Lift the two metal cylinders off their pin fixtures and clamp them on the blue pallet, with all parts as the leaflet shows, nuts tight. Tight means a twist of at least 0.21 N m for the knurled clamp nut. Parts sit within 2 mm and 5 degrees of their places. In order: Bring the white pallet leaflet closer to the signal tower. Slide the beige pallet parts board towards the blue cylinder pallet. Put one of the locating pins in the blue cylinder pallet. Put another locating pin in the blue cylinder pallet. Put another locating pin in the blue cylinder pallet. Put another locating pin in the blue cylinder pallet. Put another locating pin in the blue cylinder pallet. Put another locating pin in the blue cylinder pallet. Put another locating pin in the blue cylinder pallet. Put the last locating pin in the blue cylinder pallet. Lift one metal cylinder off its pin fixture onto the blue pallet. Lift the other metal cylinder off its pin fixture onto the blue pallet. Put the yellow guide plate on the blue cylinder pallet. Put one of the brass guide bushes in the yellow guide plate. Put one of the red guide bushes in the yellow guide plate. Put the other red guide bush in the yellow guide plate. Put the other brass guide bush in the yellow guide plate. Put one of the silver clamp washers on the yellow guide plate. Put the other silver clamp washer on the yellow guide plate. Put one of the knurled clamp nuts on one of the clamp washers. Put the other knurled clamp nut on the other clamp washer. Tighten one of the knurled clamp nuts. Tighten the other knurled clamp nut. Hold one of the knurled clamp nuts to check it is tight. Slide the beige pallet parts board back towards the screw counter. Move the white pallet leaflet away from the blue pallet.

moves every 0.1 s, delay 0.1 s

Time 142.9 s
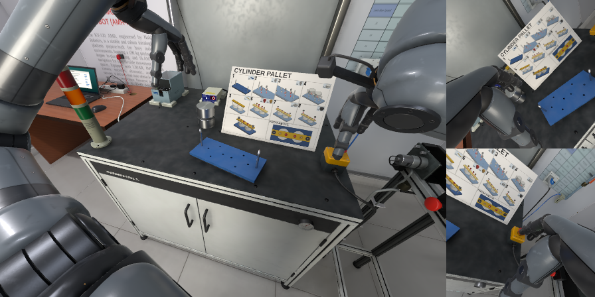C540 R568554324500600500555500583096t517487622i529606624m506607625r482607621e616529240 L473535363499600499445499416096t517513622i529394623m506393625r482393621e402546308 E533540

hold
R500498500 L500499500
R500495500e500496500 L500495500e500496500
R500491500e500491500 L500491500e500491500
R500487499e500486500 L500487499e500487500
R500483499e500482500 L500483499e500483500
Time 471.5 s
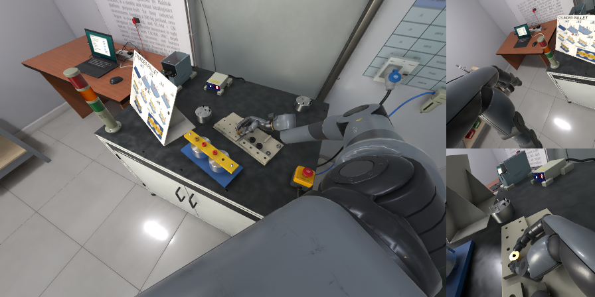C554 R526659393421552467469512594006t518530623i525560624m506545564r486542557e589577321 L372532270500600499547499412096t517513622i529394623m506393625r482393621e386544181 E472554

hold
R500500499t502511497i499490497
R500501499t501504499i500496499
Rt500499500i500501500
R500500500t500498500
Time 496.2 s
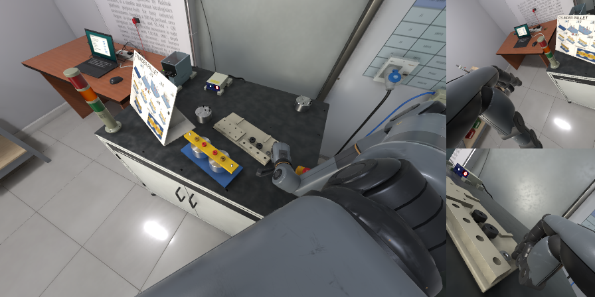C554 R564663365512583554517445582000t523544581i523547624m506544575r487541567e605566309 L372533270500600499547499412096t517513622i529394623m506393625r482393621e386544181 E472554

R499494500497499501500
R497496500497499501500
R495498500497499501500
R495498501497499500500
R495498500498499500500
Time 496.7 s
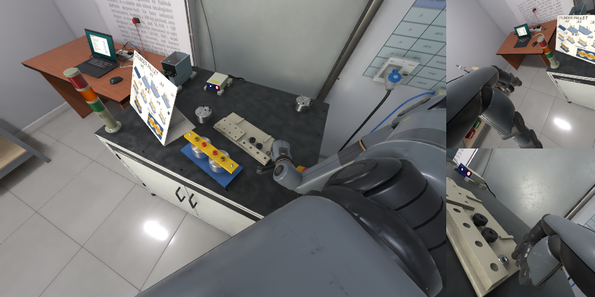C554 R563661365510586550516450585000t523544581i523547624m506544575r487541567e606562309 L372533270500600499547499412096t517513622i529394623m506393625r482393621e386544181 E472554

R495498500498499501500
R494499499497499501500
R494499500
R495499500498500500500
R495499500498499500500
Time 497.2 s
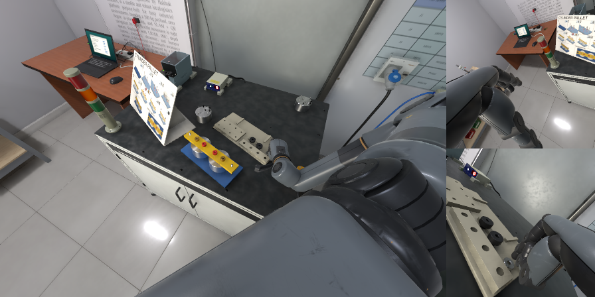C554 R560660365508588546515453587000t523544581i523547624m506544575r487541567e606561309 L372533270500600499547499412096t517513622i529394623m506393625r482393621e386544181 E472554

R494499500498499500500
R494499500498499501500
R494500500497499501500
R495500500
R495500500499500500500
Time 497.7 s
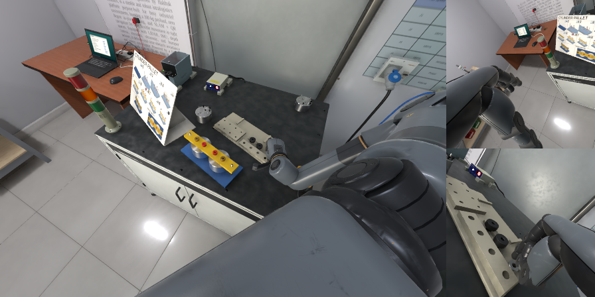C554 R557660365507590542514457589000t523544581i523547624m506544575r487541567e606560310 L372533270500600499547499412096t517513622i529394623m506393625r482393621e386544181 E472554

R494501500499500500500
R495502500
R498504500499500500500
R500505500
R500505499
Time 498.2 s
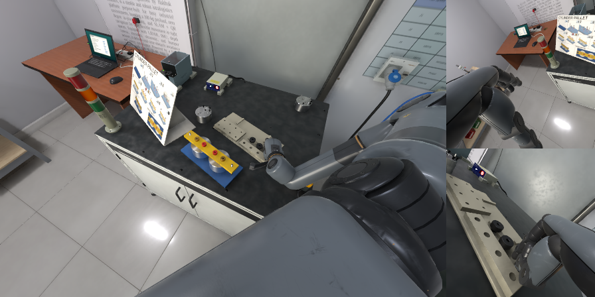C554 R555661365507591540514459590000t523544581i523547624m506544575r487541567e605561310 L372533270500600499547499412096t517513622i529394623m506393625r482393621e386544181 E472554

R500504499
R500504500
R500504500
R500503500
R500502500
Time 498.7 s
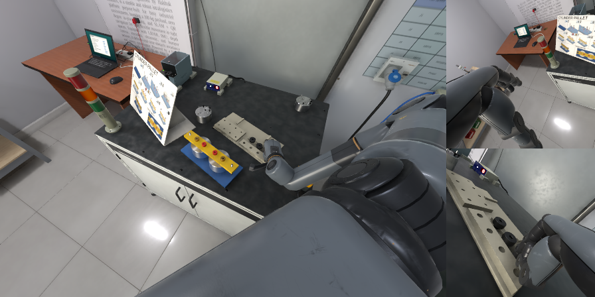C554 R555663365507591540514459590000t523544581i523547624m506544575r487541567e605563311 L372533270500600499547499412096t517513622i529394623m506393625r482393621e386544181 E472554

R500502500
R500502500
R500500500
hold
hold
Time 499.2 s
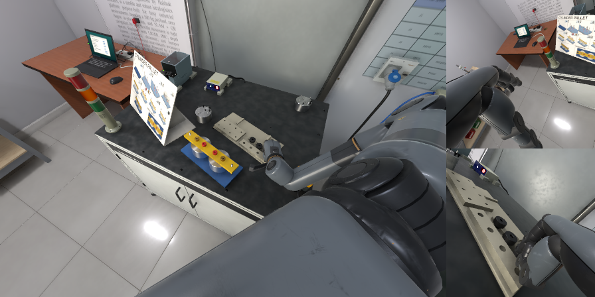C554 R555664365507591540514459590000t523544581i523547624m506544575r487541567e605564311 L372533270500600499547499412096t517513622i529394623m506393625r482393621e386544181 E472554

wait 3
R501501500
R503501500
R504501499
R505501499
R505501499
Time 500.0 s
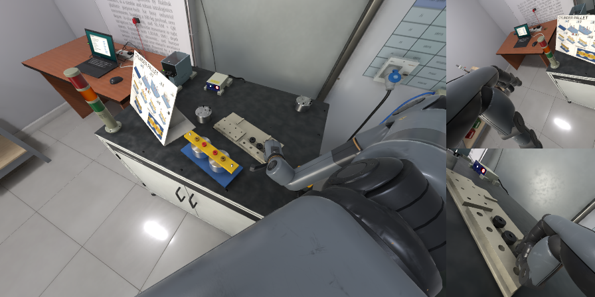C554 R555664365507591540514459590000t523544581i523547624m506544575r487541567e605563310 L372533270500600499547499412096t517513622i529394623m506393625r482393621e386544181 E472554

R506501499
R506501500
R506500500
R503498500500500500500
R499496500
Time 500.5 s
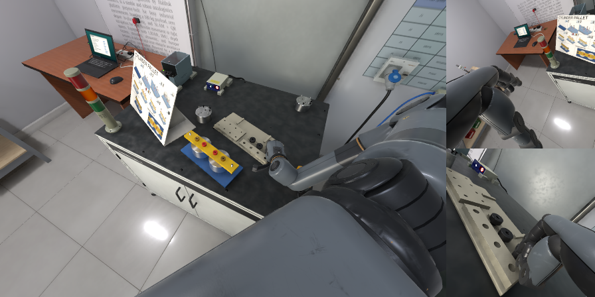C554 R558664365507591540514459590000t523544581i523547624m506544575r487541567e606562310 L372533270500600499547499412096t517513622i529394623m506393625r482393621e386544181 E472554

R498493501
R499491501
hold
R500498500
hold
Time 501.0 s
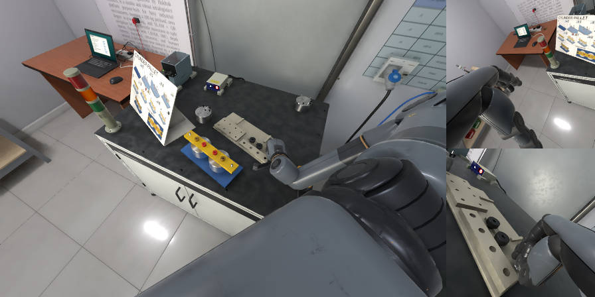C554 R558661365507591540514459590000t523544581i523547624m506544575r487541567e606560309 L372533270500600499547499412096t517513622i529394623m506393625r482393621e386544181 E472554

hold
R500495500
R500488500
R500482500
R500480500
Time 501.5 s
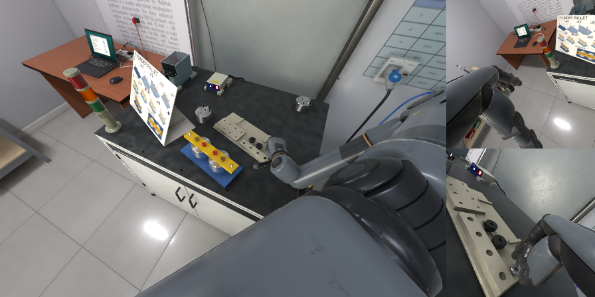C554 R558658364507591540514459590000t523544581i523547624m506544575r487541567e607558309 L372533270500600499547499412096t517513622i529394623m506393625r482393621e386544181 E472554

R499486500
hold
hold
hold
hold
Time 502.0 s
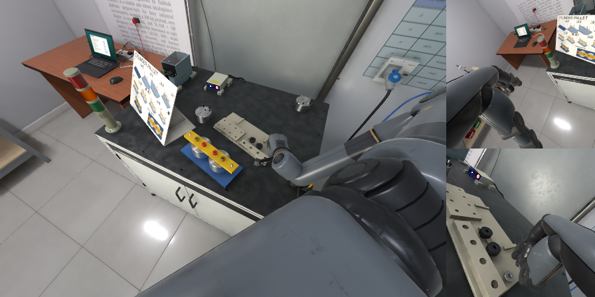C554 R557653364507591540514459590000t523544581i523547624m506544575r487541567e608553308 L372533270500600499547499412096t517513622i529394623m506393625r482393621e386544181 E472554

Ri500501500
Rt500500507i501509502
Rt498492527i502528505
Rt496468541i504541504
Rt494446533i504547498
Rt495451516i503534495
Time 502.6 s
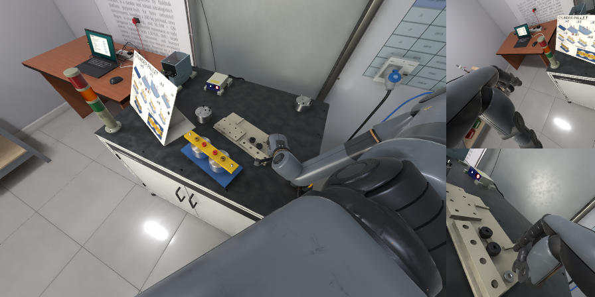C554 R557653364507591540514459590004t522537606i526572629m506544575r487541567e608553308 L372533270500600499547499412096t517513622i529394623m506393625r482393621e386544181 E472554

Rt498472501
Rt500489498
Rt500496499
hold
hold
R505500501495495501500t500503501i500496501
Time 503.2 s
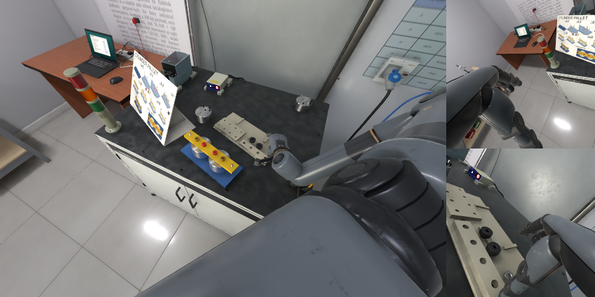C554 R557653364507591540514459590070t517487622i529605624m506544575r487541567e608553308 L372533270500600499547499412096t517513622i529394623m506393625r482393621e386544181 E472554

R509500502491491501500t500509502i499490501
R510501501489490501500t500511502i499488501
R508503501488490501500t500510501i499490500
R506506502488489500500t500510497i500491493
R504508502489489499500t500509493i500491489
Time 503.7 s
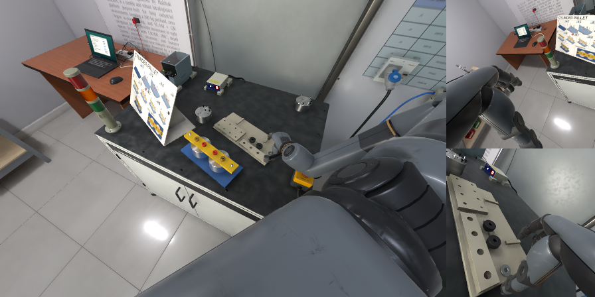C554 R561654365500596526501474596053t517498624i528592626m506544575r487541567e609545305 L372533270500600499547499412096t517513622i529394623m506393625r482393621e386544181 E472554

R503508501489489499500t500511488i500490485
R502508501489490499500t500511486i499490489
R501509501490492499500t500511490i499489494
R500508501493494499500t500510494i500494498
R500505501496496500500t500506498i500496499
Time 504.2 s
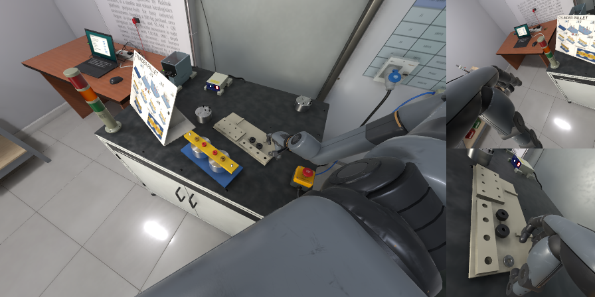C554 R562659365499600506483494598027t517515609i527575609m506544575r487541567e609542305 L372533270500600499547499412096t517513622i529394623m506393625r482393621e386544181 E472554

Rt500504500i500498500
R500500500500500500500t500502500i500498500
Rt500502500
Rt500500499i500498499m500500499r500500499
Rt500501500i500499500
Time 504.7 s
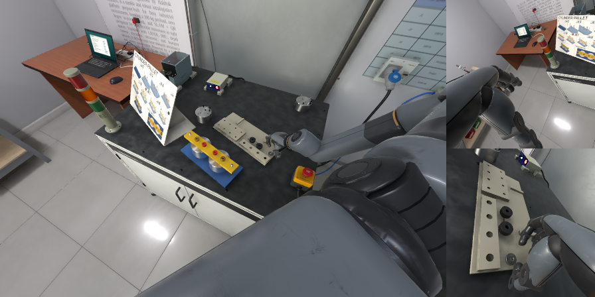C554 R562660365499600503480497598018t518523608i526570609m506544575r487541567e609543305 L372533270500600499547499412096t517513622i529394623m506393625r482393621e386544181 E472554

R499502500500499500500i500498500
R499505500500497500500i500501501
R500506500500496500500
R500506500500496500500
R499506500500497500500
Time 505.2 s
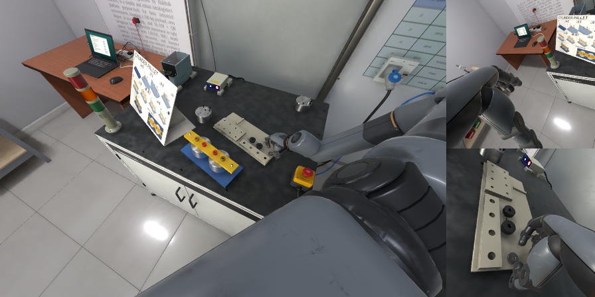C554 R562662365499600503475497597017t518524608i526570609m506544575r487541566e609544306 L372533270500600499547499412096t517513622i529394623m506393625r482393621e386544181 E472554

R500506501500497500500
R500505500
R500505500500499500500
R499506500500499500500
R500506500
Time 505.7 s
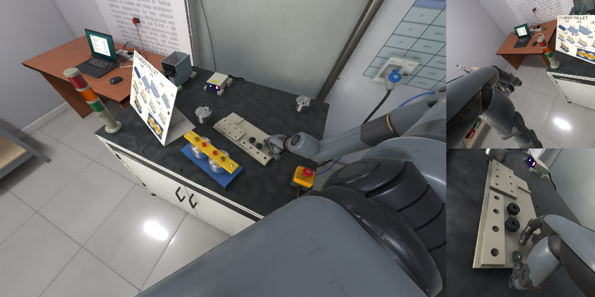C554 R561665365499600503472497596017t518524608i526570609m506544575r487541566e609547306 L372533270500600499547499412096t517513622i529394623m506393625r482393621e386544181 E472554

R501506500
R500506500
hold
R500500500
hold
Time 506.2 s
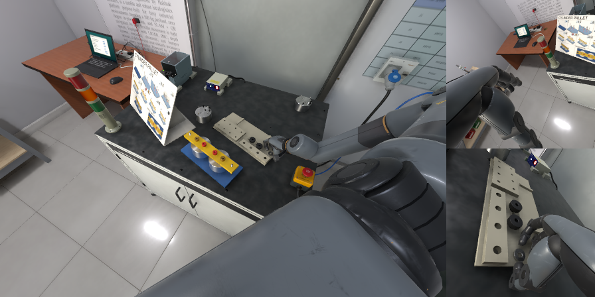C554 R562667366499600503471497596017t517523607i526570609m506544575r487541566e609549307 L372533270500600499547499412096t517513622i529394623m506393625r482393621e386544181 E472554

R500500500
Rt500499500
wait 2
Rt500502500i500497500
Rt500505500i500495500
R500501500
Ri500495500
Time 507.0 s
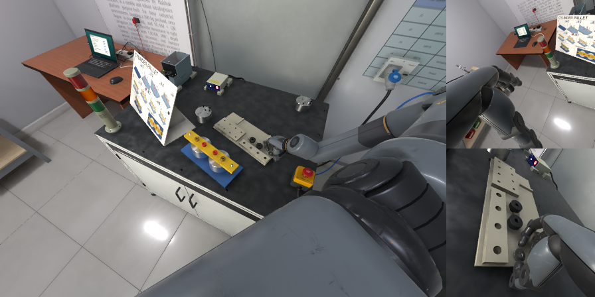C554 R562667365499600503471497596013t517526607i526566609m506544575r487541566e609549307 L372533270500600499547499412096t517513622i529394623m506393625r482393621e386544181 E472554

R500502500i500495500
Rt500502500i500495500
R500501500t500503500i500495500
Rt500499500i500499499
Rt501501499i500498498m500500499
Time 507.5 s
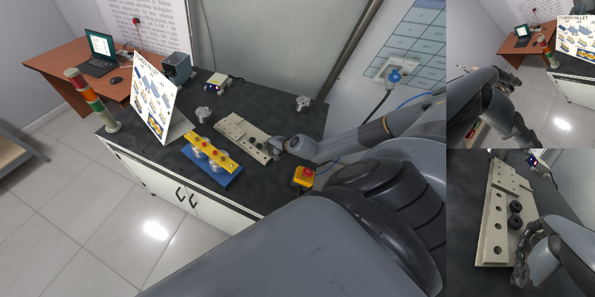C554 R561667365499600503471497596009t517527608i525561609m506544575r487541566e609549307 L372533270500600499547499412096t517513622i529394623m506393625r482393621e386544181 E472554

Rt501503499i500497498m500500497r500500497
hold
Rm500500497r500500497
Ri500496499m500500497r500500497
Rt500502499m500500497
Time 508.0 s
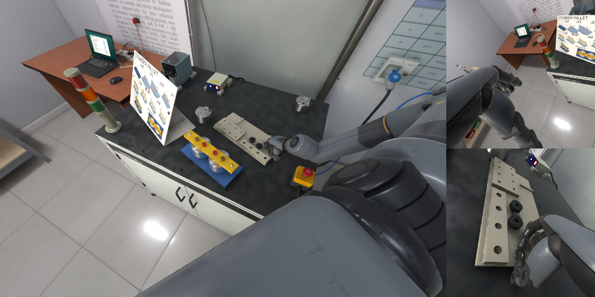C554 R561667365499600503471497596008t518528607i525562609m506544571r487541563e609549307 L372533270500600499547499412096t517513622i529394623m506393625r482393621e386544181 E472554

Rm500500497r500500497
R500499500
R500495500m500500497r500501497
R499489501
R491482502
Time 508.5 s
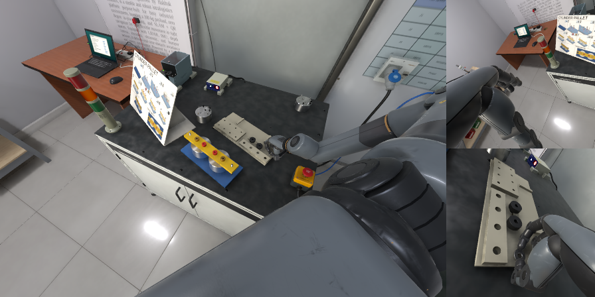C554 R561666365499600503471497596008t517529607i525561609m506544567r487541559e609548306 L372533270500600499547499412096t517513622i529394623m506393625r482393621e386544181 E472554

R480477503501502500500
R465478504501504500500
R454480506500505500500
R448483506500505500500
R447485506500505499500
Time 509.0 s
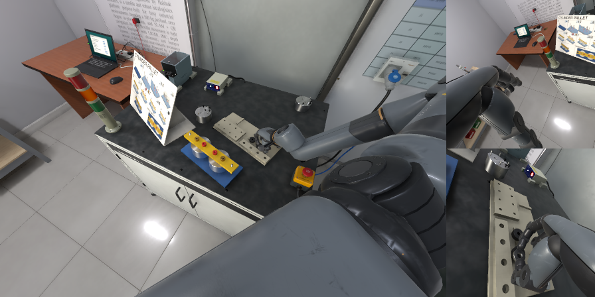C554 R545655368499600503477497597007t517529607i525561609m506544566r487542558e607545309 L372532270500600499547499412096t517513622i529394623m506393625r482393621e386544181 E472554

R447485506500506499500
R447484506500506500500t501503499i500495498m500501499
R447484506500506500500e474518525
R447485506501506500500e468516527
R447485506501505500500e466517525
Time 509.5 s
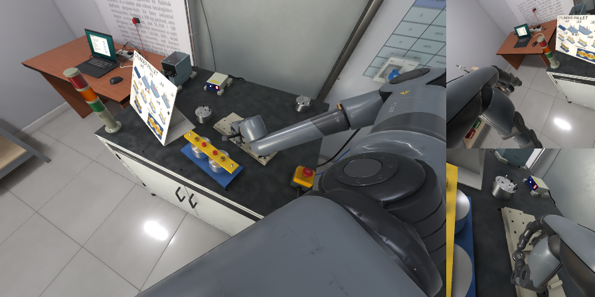C554 R517647371499600503488497599008t517529608i525561609m506545565r487542558e597554320 L372532270500600499547499412096t517513622i529394623m506393625r482393621e386544181 E472554

R447485506500505500500e464517523
R448485506500506499500e460516522
R447485506501506500500e457514520
R447486506501506500500e455513517
R448487506500505500500e453511514
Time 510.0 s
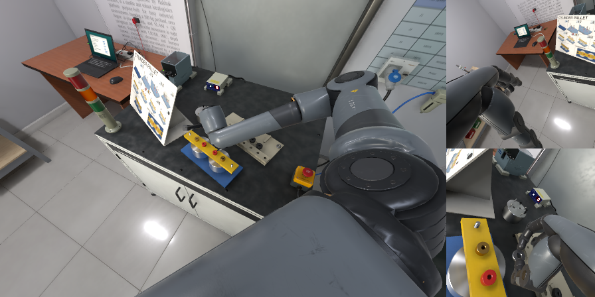C554 R488639374500600503498497600008t517529608i525561609m506545565r487542558e577563332 L372532270500600499547499412096t517513622i529394623m506393625r482393621e386544181 E472554

R456491505500504500500e457508510
R465496504501504500500
R478502502
R489506501
R497505501
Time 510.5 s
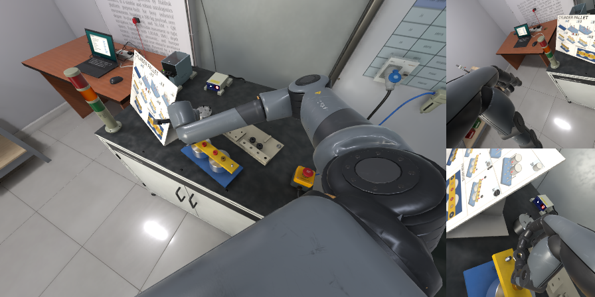C554 R470637376501600503505497600008t517529608i525561609m506545565r487542558e557567337 L372533270500600499547499412096t517513622i529394623m506393625r482393621e386544181 E472554

hold
hold
R500500500
R500501500500500501500
R500502500499501505500
